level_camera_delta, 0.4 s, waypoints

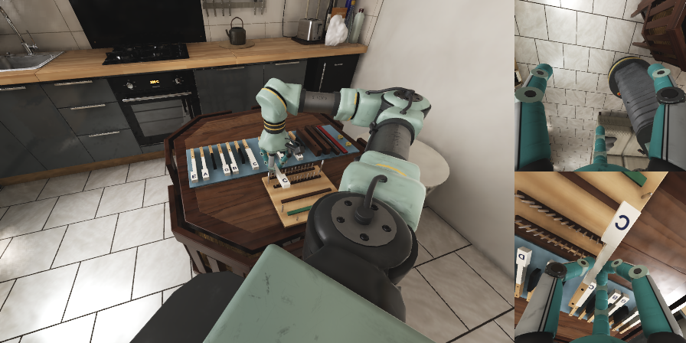R 56 448 501, 5 100 2, -96 5 -29, 8, tips 0 -18 147, 7 7 144, -6 7 144. L -491 215 81, 0 100 0, 56 0 83, 142, tips 0 82 147, 71 -41 147, -71 -41 147. Base. Head -56 43. Camera 1296, 0 68 73, 100 0 0

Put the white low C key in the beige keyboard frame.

R521519433500500498492t500511495i495493496m507493495 L500500500 B500500500
